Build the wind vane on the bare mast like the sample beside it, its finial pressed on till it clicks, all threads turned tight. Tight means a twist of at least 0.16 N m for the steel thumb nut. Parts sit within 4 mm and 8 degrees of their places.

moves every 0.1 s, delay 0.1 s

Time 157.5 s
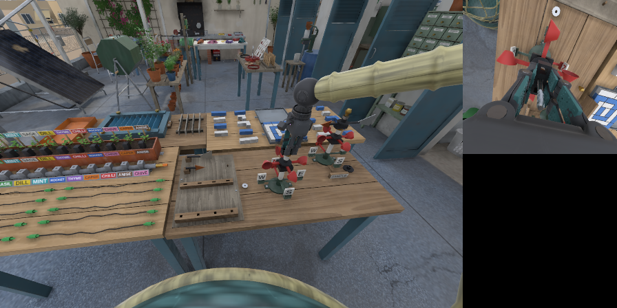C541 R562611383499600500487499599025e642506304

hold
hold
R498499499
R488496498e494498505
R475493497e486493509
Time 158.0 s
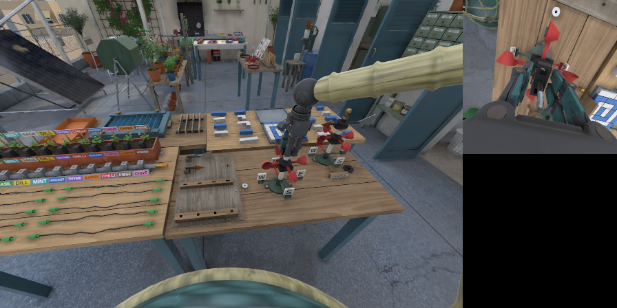C541 R560611382499600500487500599036e641506305

R459491496e474487515
R446490495500500500494e465485520
R441500501e458489528
R441513508e454497535
R442521513499500501500e453503538
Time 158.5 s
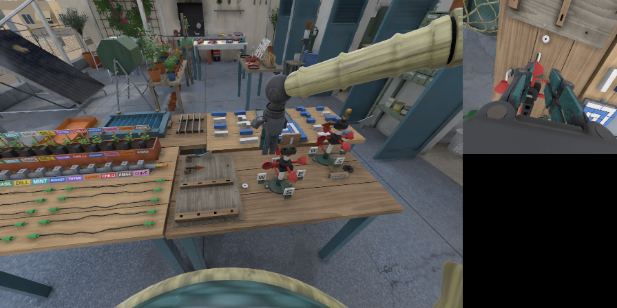C541 R532611383499600500487500599030e621500318

R444523514e454508536
R445524515500500502500e453511535
R445526516e454514533
R446527516e453516531
R446527516501500502500e454519529
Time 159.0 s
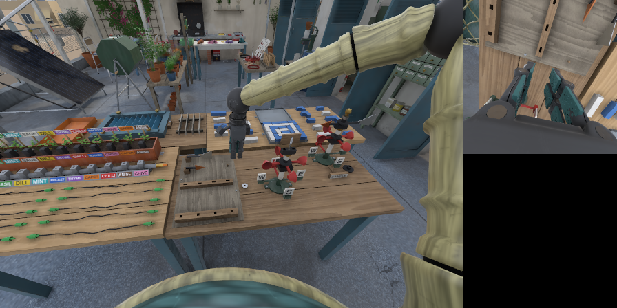C541 R505623390498600499487501599030e599505334

R446526516e454522527
R447527517500500502500e453524525
R446528518e452527523
R447527518501501502500e453527520
R448527516e454529517
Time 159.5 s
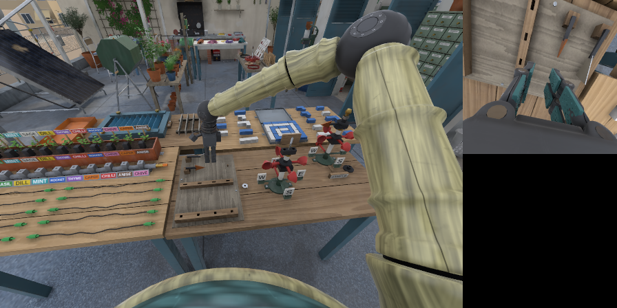C541 R472640399495600498487501599030e567520350

R453525515e458529514
R464520512e467522509
R476513509501500501500
R489506505
hold
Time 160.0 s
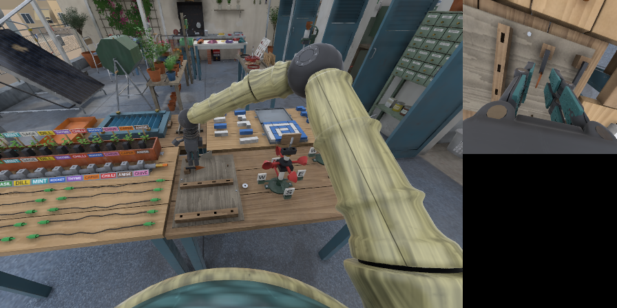C541 R454649404494600499487500599030e551531355

hold
hold
R501508501
R502516501
R502523501500499501500
